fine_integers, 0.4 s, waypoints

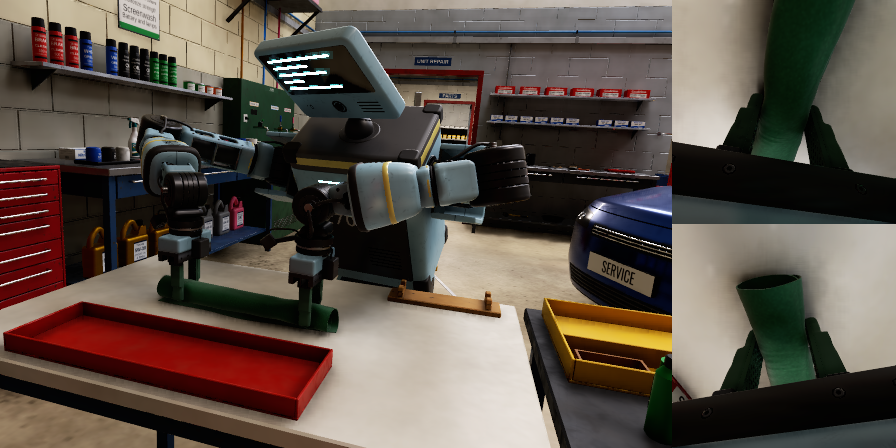R 507 -210 23, -1 0 -100, -99 -12 1, 40. L 480 65 25, -1 -1 -100, -99 -12 1, 41. Base. Camera 1201 439 354, -89 -41 -19, -43 90 6
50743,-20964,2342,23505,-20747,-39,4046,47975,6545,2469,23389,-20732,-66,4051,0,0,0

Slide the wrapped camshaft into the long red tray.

52165,-20808,8992,23675,-20691,84,3046,49351,6693,9012,23553,-20681,90,3066,15,3,-1
